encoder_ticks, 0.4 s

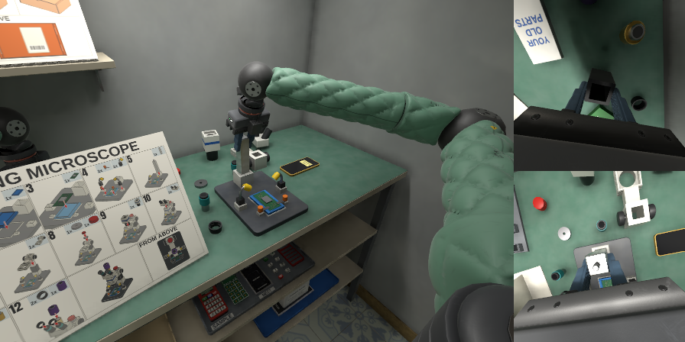R joints 93 71 -80 118 82 -87 47, 717 -404 975, 33 0 -94, 1 -100 0, 30. L joints 97 31 -97 82 -84 87 -71, 903 117 880, 0 0 -100, 84 -54 0, 43. Torso joints 514. Base. Camera 137 -54 1296, 70 -49 -52, -57 -82 0
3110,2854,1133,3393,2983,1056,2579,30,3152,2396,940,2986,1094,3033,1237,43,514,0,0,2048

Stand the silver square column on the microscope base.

3100,2857,1131,3396,2976,1065,2581,43,3152,2396,940,2985,1094,3034,1237,35,514,0,0,2048
